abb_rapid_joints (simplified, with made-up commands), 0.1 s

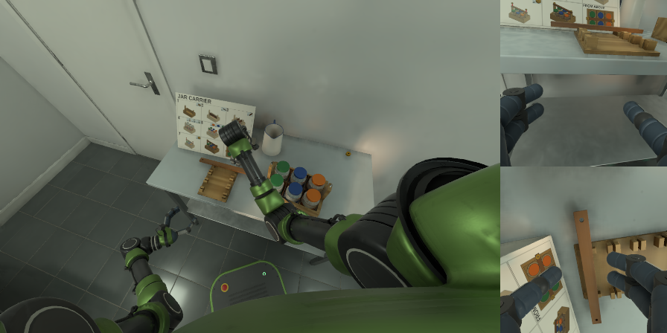R joints -16 20 99 -29 -91 -133, 605 -120 137, 2 5 -100, -80 60 1, 48, tips 0 -32 145, 12 33 146, -12 33 147. L joints 32 -2 68 70 -111 -22, 464 192 -23, 70 -69 -21, -70 -71 0, 86, tips 0 52 146, 12 -51 147, -12 -51 147. Torso joints 669. Base. Head -17 56. Camera 101 -20 822, 53 -16 -83, -29 -96 0
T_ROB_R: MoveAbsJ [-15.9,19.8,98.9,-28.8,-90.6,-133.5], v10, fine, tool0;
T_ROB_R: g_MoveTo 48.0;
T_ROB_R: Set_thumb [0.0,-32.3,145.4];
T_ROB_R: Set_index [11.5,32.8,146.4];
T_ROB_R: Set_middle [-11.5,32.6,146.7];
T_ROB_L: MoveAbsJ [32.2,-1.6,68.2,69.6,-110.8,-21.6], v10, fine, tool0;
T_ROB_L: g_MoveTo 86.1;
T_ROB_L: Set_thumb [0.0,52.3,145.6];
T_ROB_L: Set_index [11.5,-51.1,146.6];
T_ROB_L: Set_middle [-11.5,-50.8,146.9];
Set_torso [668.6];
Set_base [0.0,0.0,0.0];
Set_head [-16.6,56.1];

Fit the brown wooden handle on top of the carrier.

T_ROB_R: MoveAbsJ [-21.2,25.4,81.9,-32.3,-83.1,-126.4], v800, fine, tool0;
T_ROB_R: g_MoveTo 34.8;
T_ROB_R: Set_thumb [0.0,-23.3,143.4];
T_ROB_R: Set_index [11.5,25.8,145.4];
T_ROB_R: Set_middle [-11.5,25.7,145.7];
T_ROB_L: MoveAbsJ [32.3,-1.6,68.2,69.5,-110.8,-21.7], v10, fine, tool0;
T_ROB_L: Set_thumb [0.0,52.0,145.9];
T_ROB_L: Set_index [11.5,-51.5,146.6];
T_ROB_L: Set_middle [-11.5,-51.1,146.9];
